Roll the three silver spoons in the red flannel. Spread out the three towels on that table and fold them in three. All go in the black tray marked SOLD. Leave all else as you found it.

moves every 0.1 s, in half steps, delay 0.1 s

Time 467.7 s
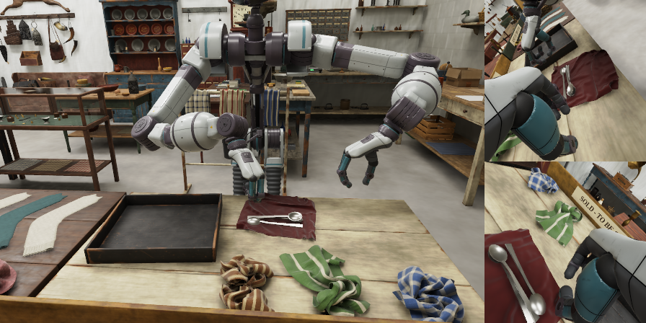C521 R506624487500600500537500407005t524540634i526576637m509554593e402592575 L592611494500600500600500504041t521473653i529411655m506412655e676533584

Rt499457509i503536506m497571546
Ri504520499m499562523
Rt498487498i504510498m501529504
Rt498495499m501512500
hold
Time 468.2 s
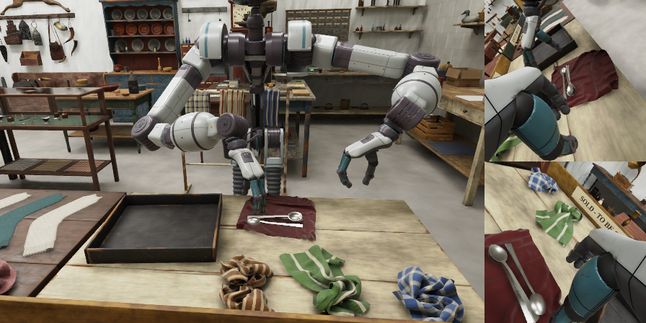C521 R506624487500600500537500407114t523490653i527625654m505623655e402592575 L592611494500600500600500504041t521473653i529411655m506412655e676533584

Ri501500500
Rt500503501i500496501m500498500
R499502498500496500500t500506501i500492501m500493499 L494504496500502500500
R499504498500492500500t500510501i500490501m500490500 L486508494
R497506499500490500500t500511500i500490500m500489500 L482510491500502500500e490504480
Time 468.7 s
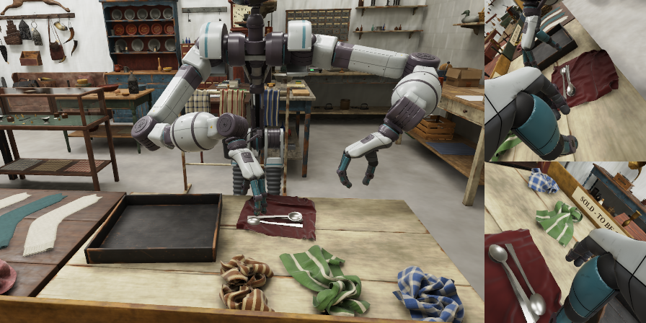C521 R506624487500600500538500408117t522489653i530626654m506627655e402592574 L592611494500600500600500503041t521473653i529411655m506412655e676533583

R497506499502490499500t500511500i500490500m500489500 L480510490500504500500
R496506497502488499500t499510500i500490500m500489500 L479510488
R498506496500486500500t499511500i500489500m500489500 L477514489500502500500
R499506498499486498500t500511500i500489500m500489500 L476514487500504500500
R499506498499486498500t500512500i500489500m500489500 L475514485
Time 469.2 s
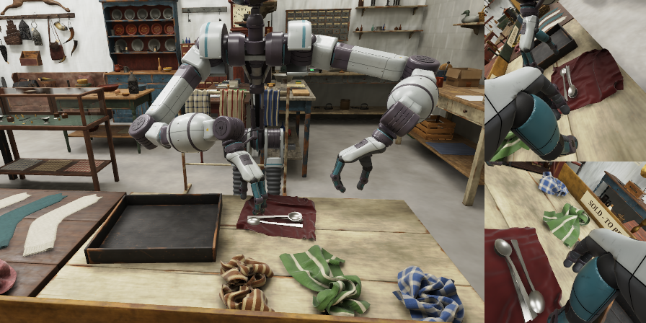C521 R505625486499600500548500412083t521506653i529609655m506610654e400590574 L586614491500600500600500501041t521473653i529411655m506412655e673536578

R496508497500484500500t500511500i500489500m500489500 L472516484500504500500
R496508495500484500500t500510500i500489500m500489500 L471516485500504500500
R496508497502482499500t500509500i500490500m500489500 L469516486500504500500
R498508496502482499500t500508500i500495500m500495500 L469518486499504498500
R496508497500482500500t500502500i500496500m500496500 L470518484499504498500
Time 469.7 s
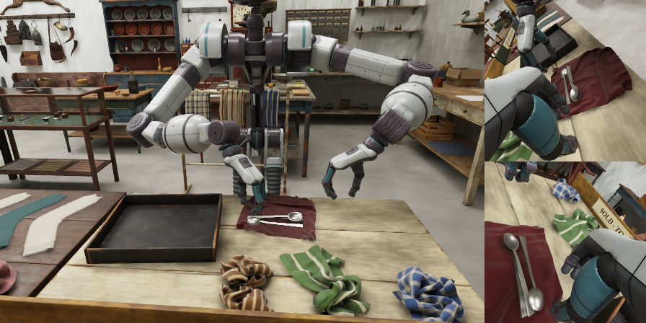C521 R505627486500600500561500421050t521522653i529592655m506593654e398588574 L578619487500600500600500497041t521473653i529411655m506412655e668541571

R496508497500482500500t500503500e490484494 L470518484500504500500
R496508497500482500500t501500500 L468518484500504500500
R498508496501482497500t501505499i500496499m500498499 L467518483500504500500
R496510497501482497500t500502500i501500500m500499500 L467520483500504500500e477512471
R496508495500482500500 L467518483498504501500
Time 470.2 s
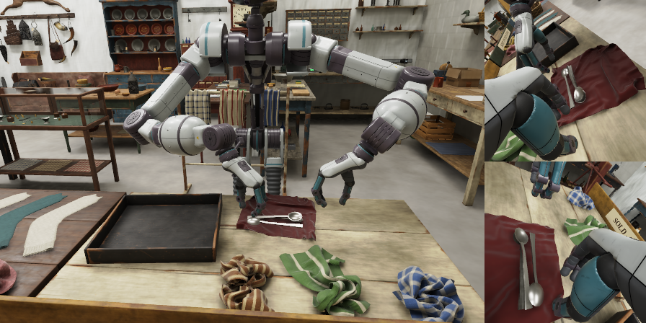C521 R504630485500600500574500432041t522527653i529587655m506588654e396584572 L570624483500600501600500493041t521473653i529411655m506412655e661546564

R496510497500482500500 L470516484498504501500
R498506496500482500500i500501500 L469516486500504500500
R496508497500482500500 L469518486500504500500
R498508496502482499500 L470518484500504500500
R498508496502484499500 L471516485500504500500
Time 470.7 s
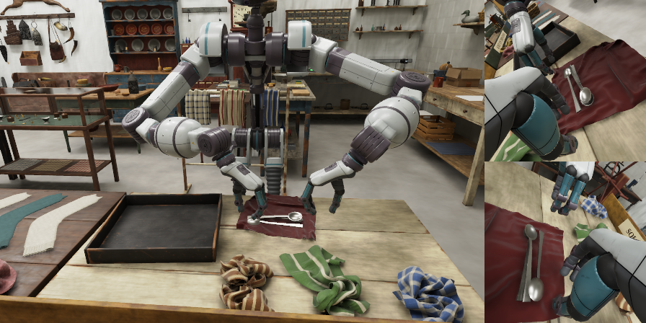C521 R503632484500600500584500446040t521528653i530588655m506588654e395582570 L561628479500600500599500489041t521473653i529411655m506412655e654550557

R498506496500484500500 L471514485500504500500
R497506499500484500500 L473514486498504501500
R497508499500486500500 L476514487498504501500
R499508498500486500500 L477514489
R499506498502488499500 L477512489499502498500
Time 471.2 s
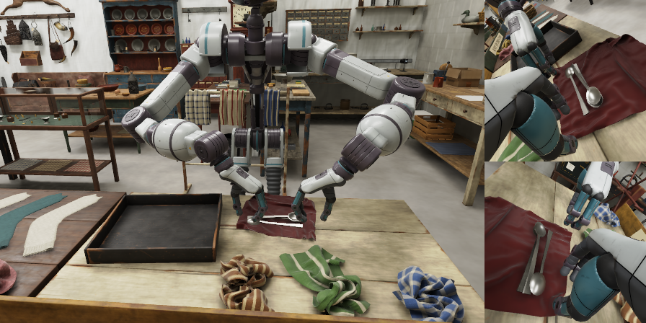C521 R503634483500600500591500458040t521528653i530588655m506588654e396581569 L554632475500600500599500486041t521473653i529411655m506412655e648554551

R498506496502490499500 L480512490499502498500e481502483
R499504498500490500500 L480510490500504500500e481500485
R497504499500490500500 L485508492
R498504501500492500500 L488506494
L494504496
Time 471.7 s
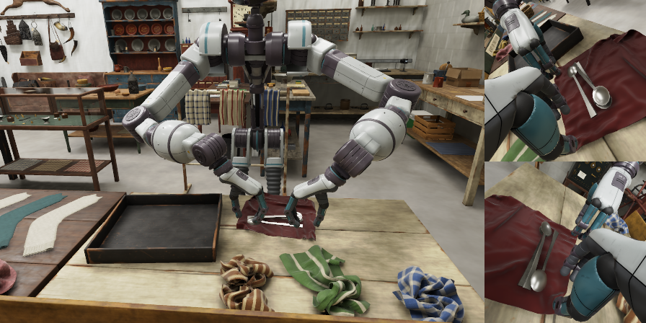C521 R502635483500600500595500468040t521528653i530588655m506588654e397580567 L548635472500600500599500483041t521473653i529411655m506412655e642555547

hold
R500500500
hold
L500502500
R500506500 L500506500
R499510498 L498510501
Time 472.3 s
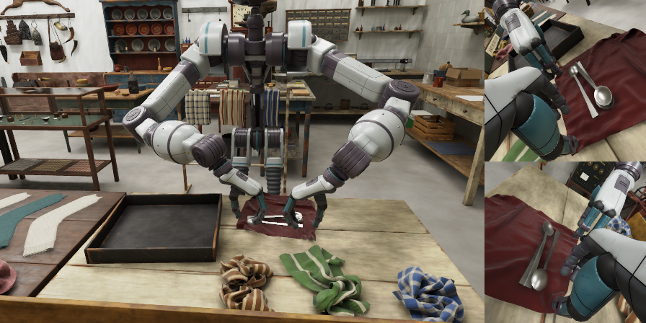C521 R502636483500600500596500471040t521528653i530588655m506588654e397581567 L547636472500600500598500483041t521473653i529411655m506412655e641556547

R499516498499500498500 L498516501501500502500
R499516498 L498518501
R498520501 L498520501
R499518498499500498500 L496518500499500503500
R499518498e499502503 L496518502
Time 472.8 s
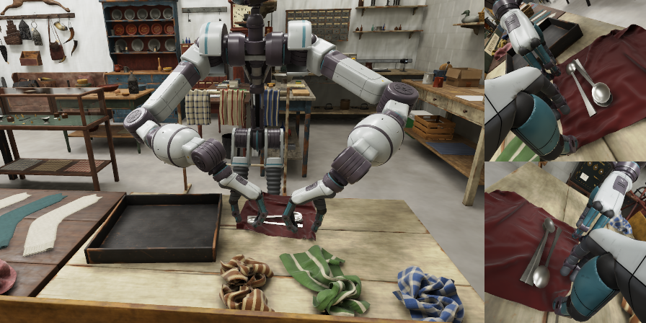C521 R502640482501600500596499471040t521528653i530588655m506588654e398582568 L547640472499600501598501483041t521473653i529411655m506412655e640558547

R500516500499500498500 L496518502
R497514499 L498516501
R497512499 L498514501501500502500
R500506500
hold
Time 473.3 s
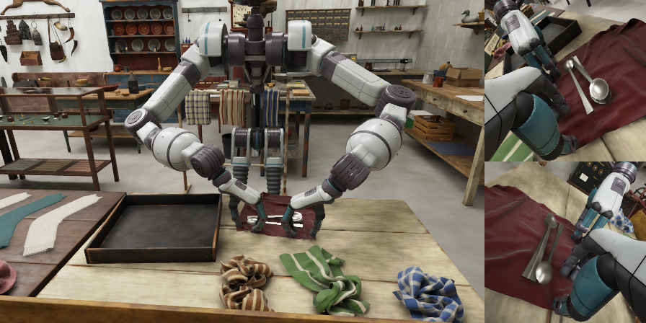C521 R502643482502600499596498471040t522528653i530588655m506588654e398583569 L546644472498600500598502483041t521473653i529411655m506412655e639560547

Lt500499500
hold
R499504498501500497500t500502500i500499500m500498500 Lt500497500i500503500m500503500
Rt500505500i500495500m500495500 Lt500495500i500506500m500506500
R502504499
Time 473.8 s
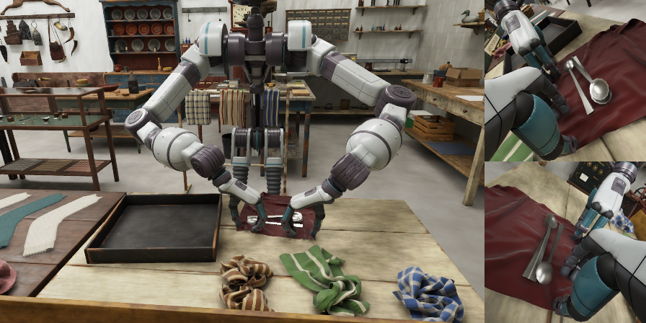C521 R502643482502600500596498471039t521528653i530588655m506587654e398583569 L546644472498600501598502483039t521473653i529413655m506413655e639560547

Rt500505500i500495500m500495500 Lt500495500i500506500m500506500
R502506499t500505500i500495500m500495500 Lt501496500i500506500m500506500
Ri500495500m500495500 Lt501496500i500506500m500506500
Rt500505500i500495500m500495500 Lt500495500i500506500m500506500
Rt501505500i500495500m500495500 Lt500495500i500506500m500506500
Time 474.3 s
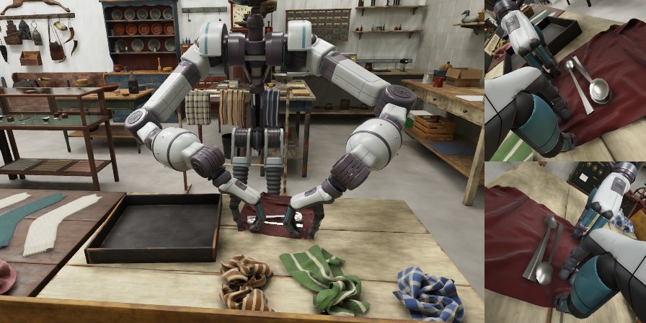C521 R502643482502600500596498471026t521533653i530580655m506579654e398583569 L546644472498600500598502483025t521468653i529422655m506423655e639560547

Rt501506500i500495500m500495500 Lt500495500i500507500m500506500
Rt501506500i500495500m500495500 Lt500495500i500507500m500506500
Rt500506500i500495500m500495500 Lt500494500i500507500m500506500
Rt500507500i500494500m500495500 Lt500494500i500507499m500506499
Rt500507500i500494500m500495500 Lt501494500i500508499m500506499
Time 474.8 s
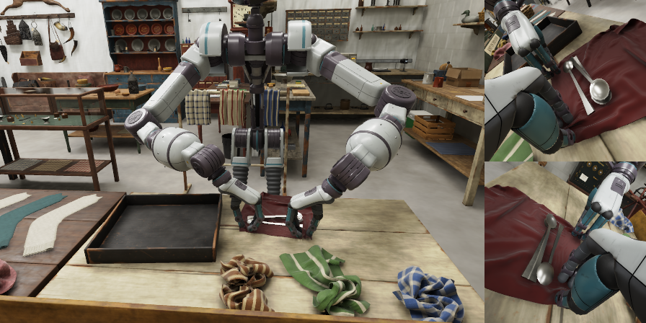C521 R502643482502600500596498471013t521539654i530572655m506572655e398583569 L546644472498600500598502483010t521461654i529431655m506431655e639560547

Rt500507500i500494500m500495500 Lt501494500i500507499m500506500
Rt500508499i500494500m500495500 Lt501493500m500505500
Rt500508499i500494499m500494499 Lt500493500
Rt500508499i500494499m500494499 Lt500493499
Lt500496499i500503499
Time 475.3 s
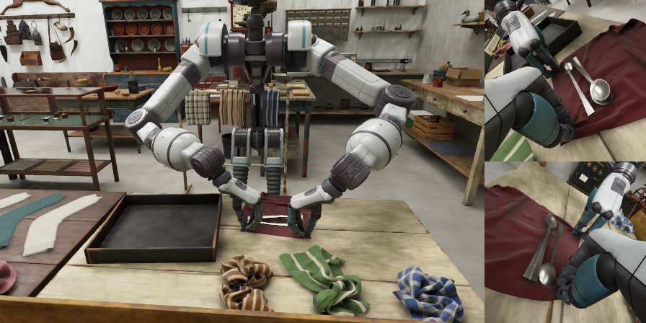C521 R502643482502600500596498471000t521547654i530565655m506565655e399583569 L546644472498600500598502483000t521455654i530437655m506438655e639560547

Rt501506498m500498499 Lt501490496i500508497m500504498
Rt502513496i499490497m500495498 Lt502483494i500512495m501506497
Rt503519493i499486495m500493497 Lt502479492i499515494m501507496
Rt503520493i499485494 Lt502479493
L500504500
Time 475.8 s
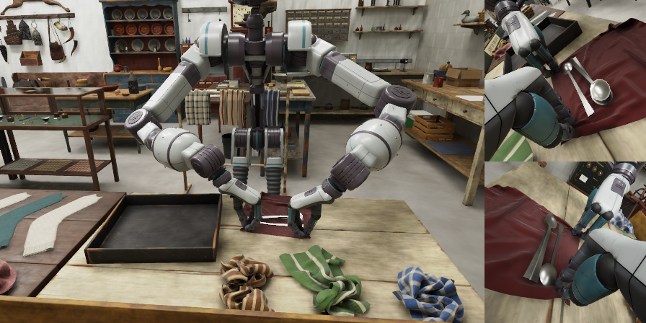C521 R502644482503600500596497471000t519552653i531561654m506561654e399584569 L546644472497600501598503483000t521454653i530437655m506439654e639561547

R497504499t504517494
R499504498 L499504498
L497504499
R502504499
L498504501
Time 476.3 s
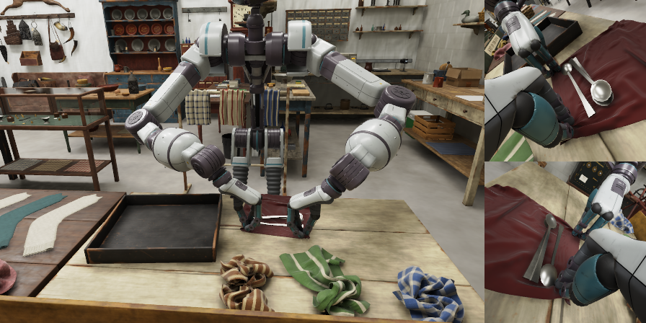C521 R503644482503600500596497471000t519552653i531559654m506560654e399584569 L545644472497600501598503483000t521454654i529437655m506439654e639561547

R502504499 L498504501
R504504498 L496504500
L496504500
R504504498
L496504502
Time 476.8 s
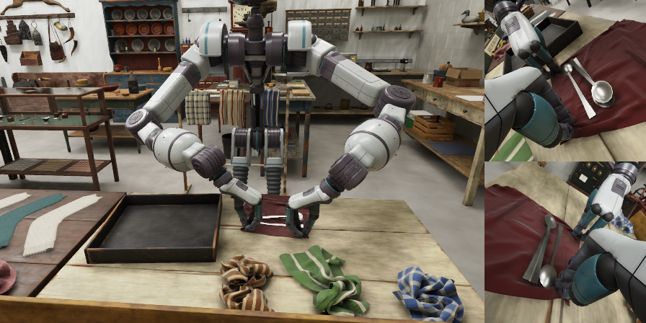C521 R503644482503600500596497471000t519552653i531559654m505560654e399584568 L544644473498600501598502483000t521454654i529437655m506440654e638561547

R504502500
hold
L497504499
R502502499
hold
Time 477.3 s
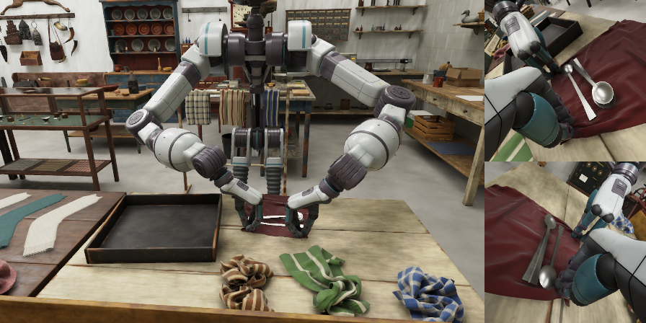C521 R504644482503600500596497471000t519552653i531559654m505560654e400584568 L544644473498600501598502483000t521454654i529437655m506440654e638561547

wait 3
R501502497500498500500 L499502498
R501500493 L501500497
R499498489501496502500 L499498494500498500500
R497496486501496502500 L500496491
R498494483500494500500 L499492489499496498500
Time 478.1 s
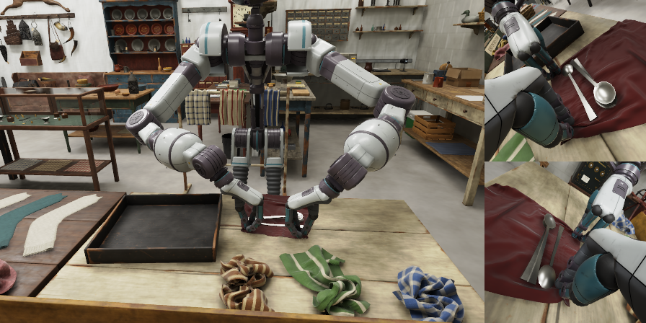C521 R504643480502600500596498473000t519552653i531559654m505560654e401583567 L543644472498600501599502484000t521454654i529437655m506440654e638561546

R498492481500494500500 L499492489
R497492479501492502500 L498490487499496498500
R497494479501492502500 L498492487499496498500
R499492480501494502500 L499492489499496498500e498488492
R498492483501494502500 L500494491500496500500
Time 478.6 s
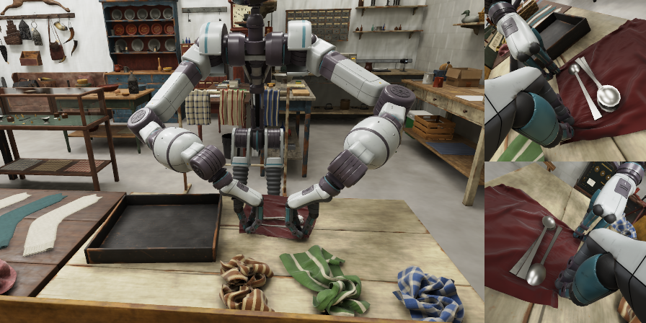C521 R503641475501600500598499479000t519552653i531559654m505560654e404581563 L543642469499600500599501487000t521454654i529437655m506440654e637560545

R497494486499494503500 L500492491500496500500
R497498490t502500501i498505501m500504501 L499498494
R499498494500498500500 L498498496
Rt502499500i499505501
Ri501504501
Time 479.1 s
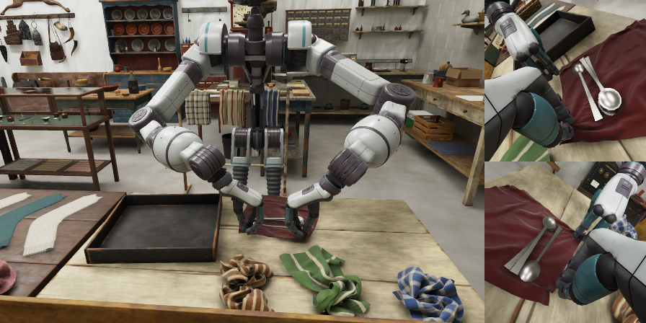C521 R502640472500600500599500483000t518550654i530561654m505564655e406580560 L543640467500600500599500489000t521454654i529437655m506440654e637558544

hold
Rm500500499
Rt502502499i500504500
Ri500503500
Rt502503499i500503500m500499500
Rt502504499i501503500
Ri501506501
R501500502t502497500i501511502m500506500
R501500506t502484501i502519503m500512501
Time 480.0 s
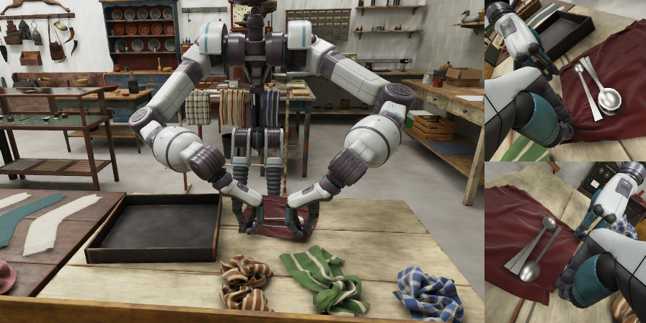C521 R502640472500600500598500483000t518550653i531561654m505564655e406580560 L543640467500600500599500489000t521454654i529437655m506440654e637558544

R502500508t502478500i501527501m500525501
R501500511499502498500t501479500i500523500m500519500
R501498511i499516498m500513499
R502498513i499507498
R502498513501500497500t500499500
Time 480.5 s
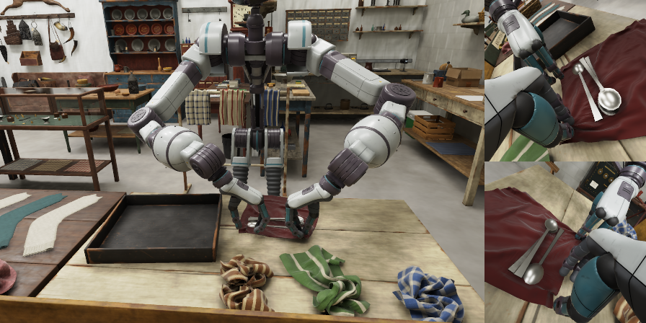C521 R503639474501600500598499482042t520526653i531589656m505588654e405580561 L543640467500600500599500489000t521454654i529437655m506440654e637558544

R502500513
R501500511499502498500t501501500i499499499
R501498511499502498500
R500498509
R502498508
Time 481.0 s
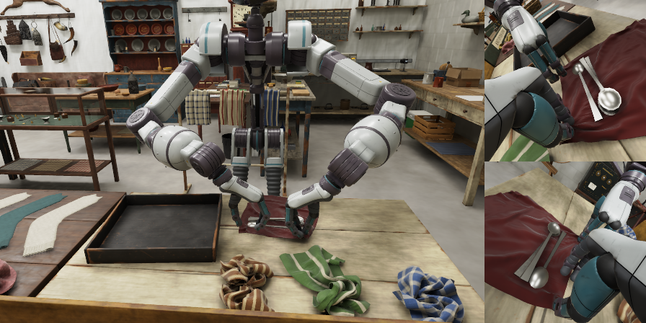C521 R503639478503600500598497481042t521526653i530589654m505589654e402581564 L543640467500600500599500489000t521454654i529437655m506440654e637558544

hold
R502502504
R501504502499500498500
R498506501
R498512501
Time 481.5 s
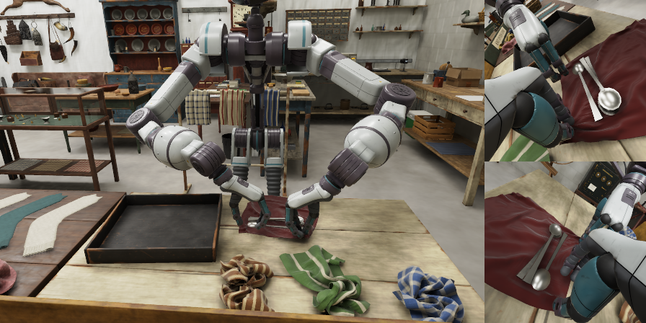C521 R504639479503600499598497481042t521526653i530589654m505589654e402582564 L543640467500600500599500489000t521454654i529437655m506440654e637558544

R500516500
R500520500
R500518500e502500499
R501516502
R500510500
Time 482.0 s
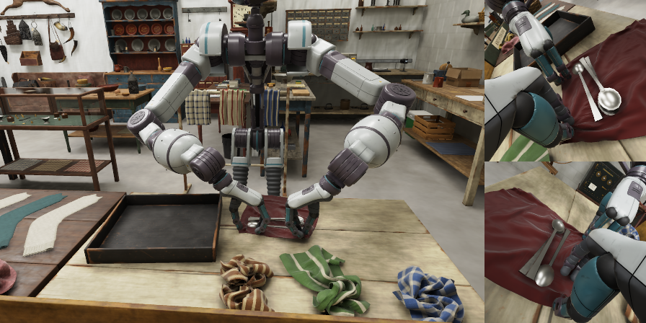C521 R503643479503600499598497481042t521526653i530589654m505589654e402583565 L543640467500600500599500489000t521454654i529437655m506440654e637558544

R501510502
Rt500500501
Rt500501500m500499500 L501500497
R500510500502500499500t501505500i500497500m501498500
Rt501506500
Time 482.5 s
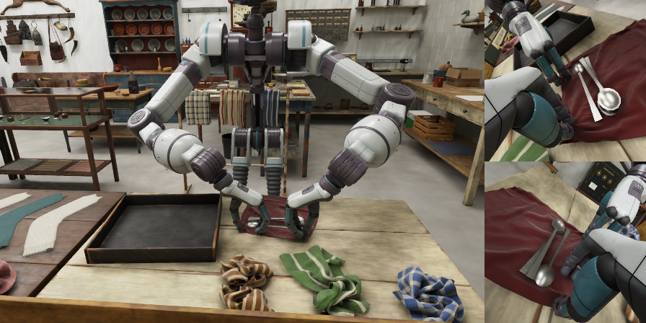C521 R503643479503600499598497481042t521527653i530589654m505588654e403582565 L543640467500600500599500489000t521454654i529437655m506440654e637558544

Rt501507499i500496499m500498499
R503506501t501515497i500492498m500495498
R503504501t502522495i500487497m500492498
R504502500
Rt501513496i500491498m500494499
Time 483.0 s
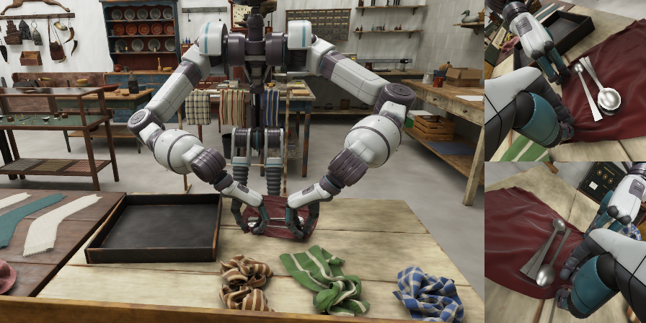C521 R504644479503600500598497481015t523544650i530577652m506581652e403583565 L543640467500600500599500489000t521454654i529437655m506440654e637558544

R504498500t500507498i500494499m500495500
R504500500t500505499i500495499m500495500
R506500499t500505500i500495500m500496500
R506500499t500506499i500494499m500496500
R506500499t500507498i500492498m500496499
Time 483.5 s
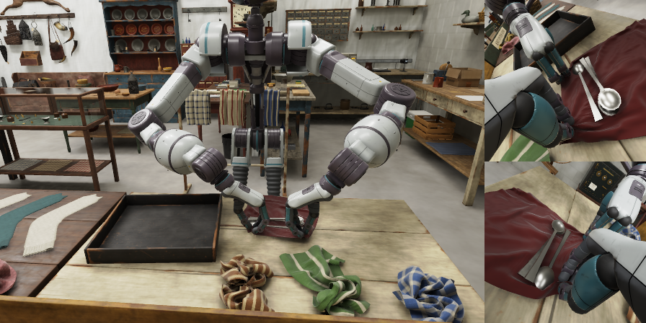C521 R505644478503600500598497481001t523552648i530572652m506574652e403583564 L543640467500600500599500489000t521454654i529437655m506440654e637558544

R506500499t501509497i500491497m500495499
R505500497
R504500498i499490497m500497500
R504502500t501510497m500497500
R504502500i499489497
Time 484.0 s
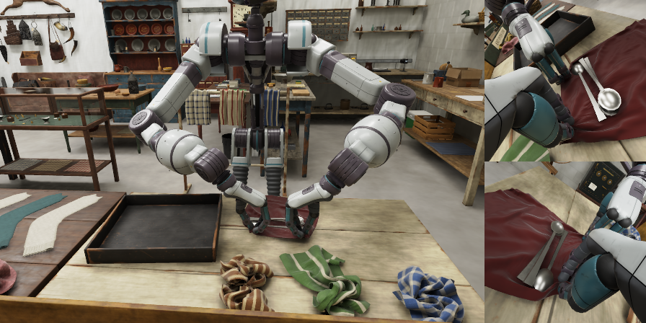C521 R506644478503600500598497481000t523552649i530571653m506570652e405583564 L543640467500600500599500489000t521454654i529437655m506440654e637558544

R504500498t501511496m500496499
R504500498t501512496i500488496
Ri500488496m500496499
hold
Rt501513495i500487495
Rt501514495m501496498
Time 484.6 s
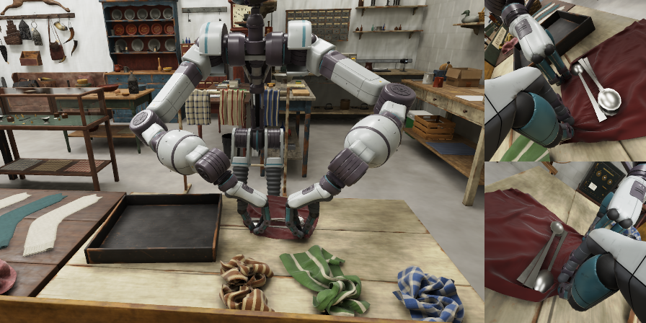C521 R507644478503600500598497481000t523552650i530571654m506568653e405583563 L543640467500600500599500489000t521454654i529437655m506440654e637558544

hold
hold
Ri499487495m500495498
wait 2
R500498496i499486495
R499498489500498500500
R497496486501496502500
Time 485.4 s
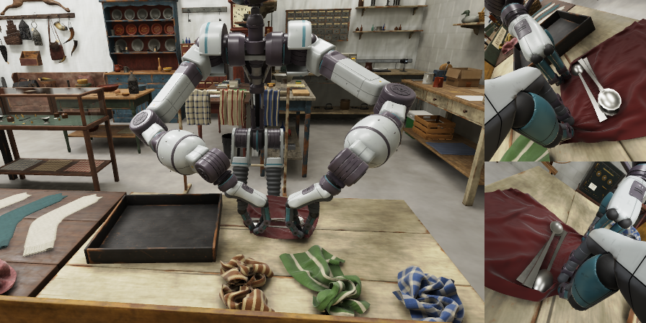C521 R507644477503600500598497481000t522552650i530571654m506568653e406583563 L543640467500600500599500489000t521454654i529437655m506440654e637558544

R497496484499496503500 L501502497
R498496481499496503500t502515494
R496496482501494502500
R497494484501496502500
R497494486499496503500 L502500499
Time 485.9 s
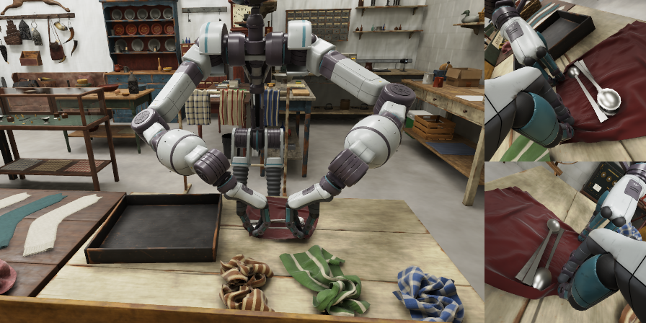C521 R506642473501600500599499486000t522552651i529570654m506568653e408581560 L543640466500600500599500489000t521454654i529437655m506440654e637558544

R497494488
R497494493499498503500
R500492500496498502500 L499498503497500499500
R500490504492498502500 L501494506491500500500
R501490511486498503500 L502488513485500501500
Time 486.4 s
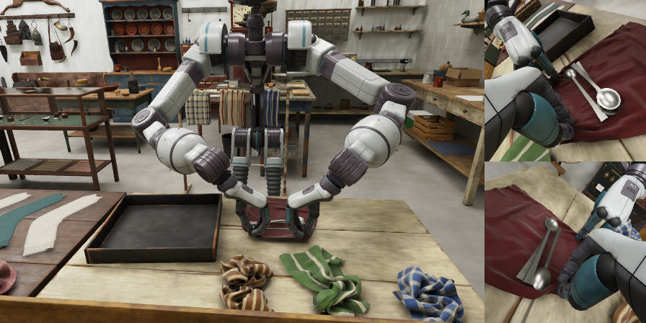C521 R506641471500600499599500488000t522552651i529570654m506568653e409580558 L543640466500600499599500489000t521454654i529437655m506440654e637558544

R501488515481498502500 L502484517481500502500
R500488518477500502500 L502480519477500502500
R500488518474500501500 L502482521472500502500
R501492520474498501500 L501486524473500504500
R502494521476498501500e468502526 L503490525475500503500
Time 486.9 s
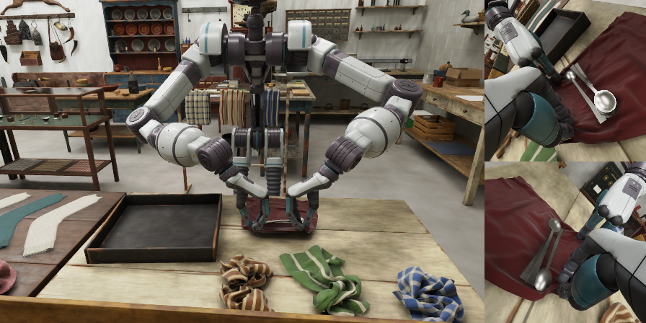C521 R506637474497598478599500489000t522552651i529570654m506568653e402580563 L544636471498597477599499489000t521454654i529437655m506440654e647556552

R502496521477500502500 L504492522477500502500
R502496523477500502500 L502496523479500503500
R503500525479500502500 L501500526479500503500
R503498525479500502500 L502498528479500502500e528490531
R501498526479500502500 L503498530479500502500
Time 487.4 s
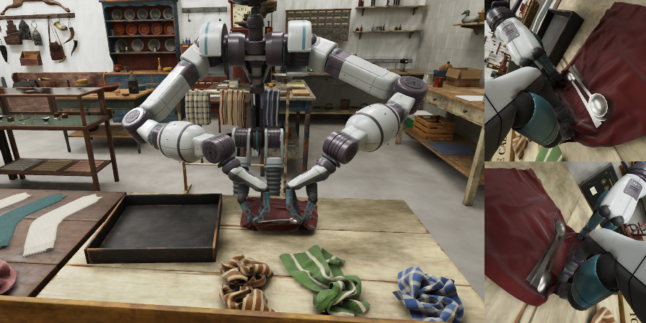C521 R506636479495590458599500489000t522552651i529570654m506568653e395583571 L544634476496590457599500490000t521454653i529437655m506440654e656554561

R502500528479500502500 L502500528479502503500
R502502528481500502500 L504502527479502503500
R501500524481500502500 L503500525481500502500
R502502521483500502500 L502502523483500502500
R502504523483500502500 L501504524483500502500
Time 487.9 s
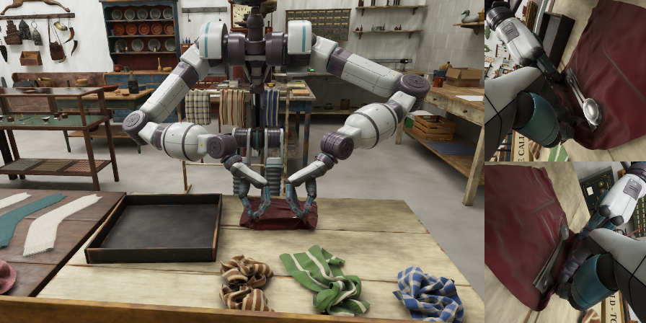C521 R507636485494582443599500489000t522552651i529570654m506568653e391588581 L545633482494582443599500489000t521453653i529437655m506440654e663554570

R502504523483500502500 L502506523483500502500
R502506523483500502500 L502508523485500501500
R503508521485500501500 L502508521485500501500
R501508520486500503500 L502508521485500501500
R501506520487500502500 L501508520487500502500
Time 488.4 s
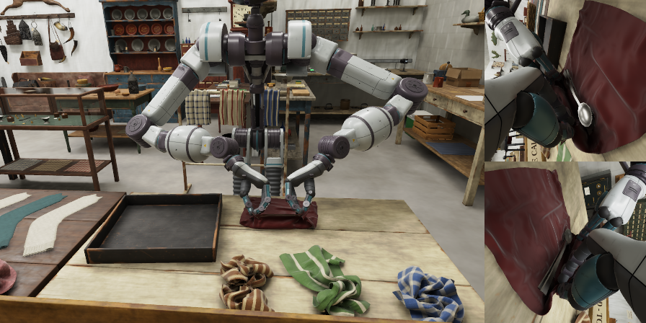C521 R508637491493571430599500489000t522552650i529570654m506568653e391594590 L546635489493571430599500489000t521453653i529437655m506440654e666558579

R502506517489500501500 L502508519489500501500
R503506514489500501500 L503506516489500501500
R502504513492500502500 L502506513492500502500
L501504506496500500500
R500500500498500501500
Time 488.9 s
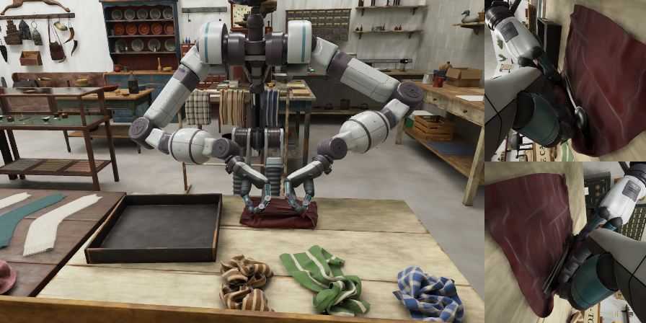C521 R508638495492565425599500490000t522552650i529570654m506568653e391599598 L546636492492565424599500489000t521453653i529437655m506440654e667564587

hold
hold
hold
R500500504497500499500 L502500504498500501500
R500502509496500500500 L501502506494500501500
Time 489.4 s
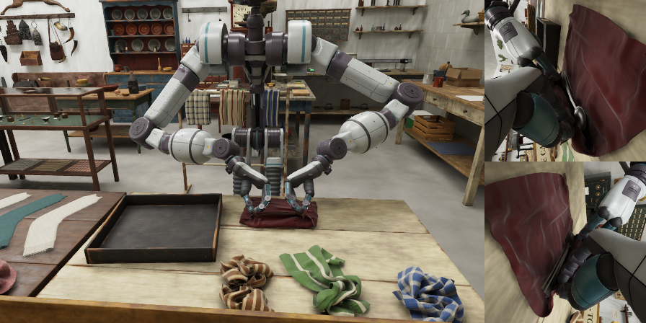C521 R508638495492565424599500490000t522552650i529570654m506568653e391599598 L546636492492564424599500489000t521453653i529437655m506440654e667564588

R501504511494500501500 L502504508492500502500
R501504511491500500500 L501502511492500502500
R501504511489500501500 L501502511491500500500
R500506513492502502500 L500504509491500500500
R501504511494502501500 L501502506494500501500
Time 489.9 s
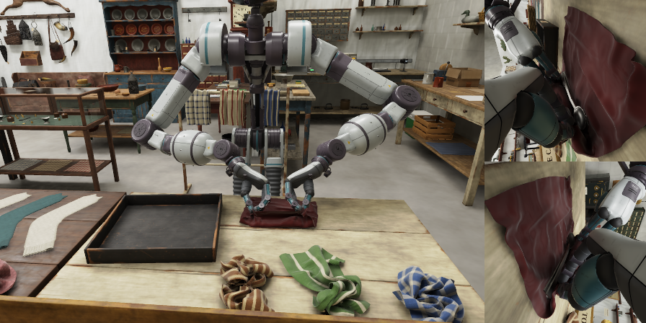C521 R508639497492559420599500490000t522552650i529570654m506568653e392602603 L547637495491559420599500489000t521453653i529437655m506440654e667568593

R500504509494500501500 L501502506494500501500
hold
L501502502
hold
hold
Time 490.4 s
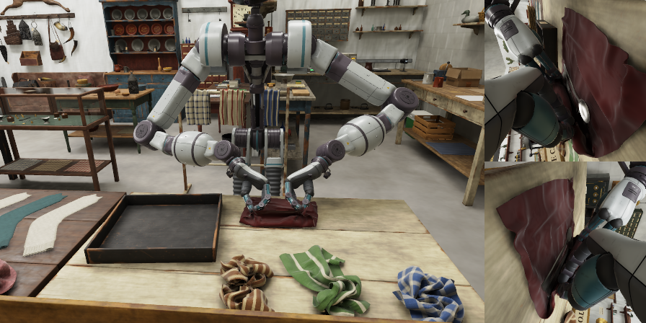C521 R508639499491556418599500489000t522552650i529570654m506568653e392604607 L547637496491556417599500489000t521453653i529437655m506440654e667571597

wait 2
R498500501t501509496i500490496m500499499 L502500499t502486495i500510496m500501498
R496500500t500494501i500503500m500509501 L504500500t501501498i500493500m500488500
R496500500t499479502i500515500m500516501 L504500500t500515500i500479500m500479501
R496500500t499476503i500518501m500517501 L504500500t500520500i500478500m500474501
R494500501t499480502i500515501m500513501 L504500500t500519501i500481500
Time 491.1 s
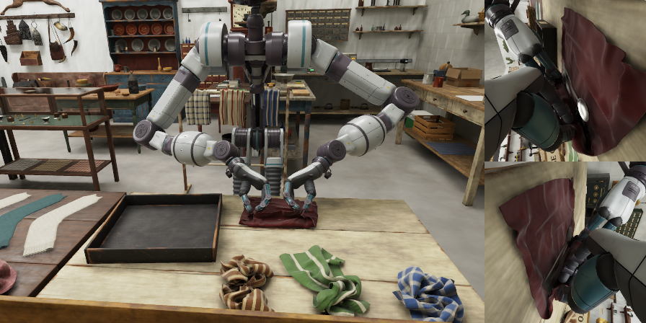C521 R507639499491556418599500489017t522541652i530578654m506579654e392604607 L548637496491556417599500489014t522459653i530425655m506425654e667570597

Rt500491501 L504500500t500509500m500491500
R496500500 L504500500
R496500500 L504500500
R494500501 L504500498
L504500498
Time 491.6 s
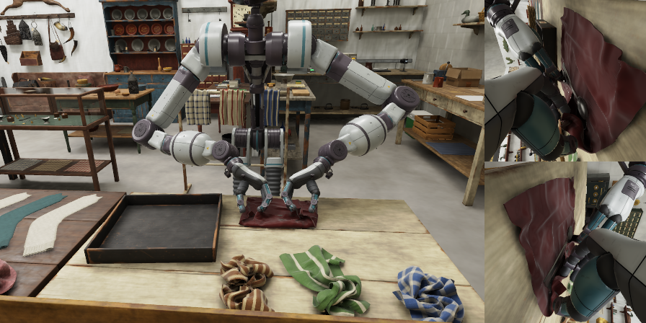C521 R506639499491556418599500489040t521527653i530588655m506588654e391603608 L549637496491556417599500489041t522473653i530412655m506412655e668569597

R496500502
L503500501
hold
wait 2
R499500498
L500498500
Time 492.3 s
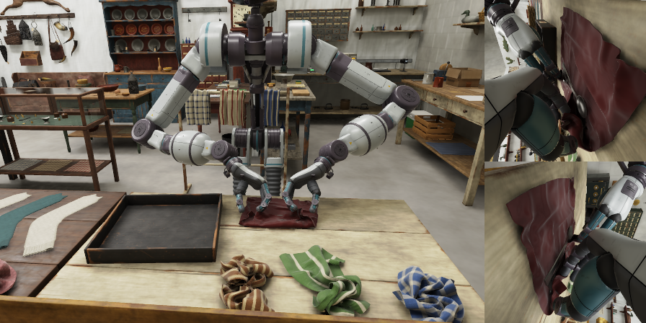C521 R505639500491556418599500489040t521527653i530588655m506588654e390603608 L549637495491556417599500489041t522473653i530412655m506412655e668569597

R499494503502500499500 L501494502502500499500
R498486505506500499500 L502488504506500499500
R496476506511500499500 L504478505511500499500
R497470508515500499500 L505472506515500499500
R498466510519500498500 L505468511519500498500
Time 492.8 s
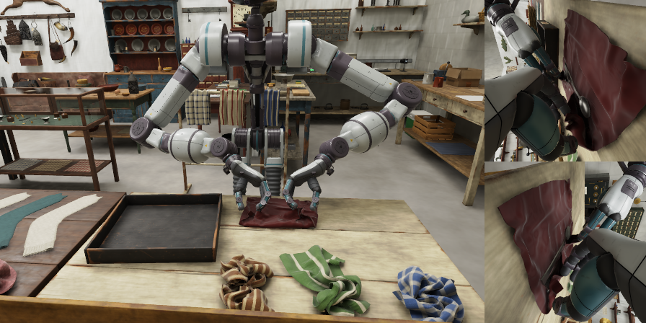C521 R505636500491560420599500489040t521527653i530588655m506588654e388600606 L550634496492559420599500489041t522473653i530412655m506412655e670564595

R498468514521500498500 L506470513521500497500
R499474516521500498500 L507474514521500498500
R498480514521500498500 L507482514522500500500
R501486515523500498500 L509490514523500498500
R502492519525500497500e492474470 L507494514525500497500
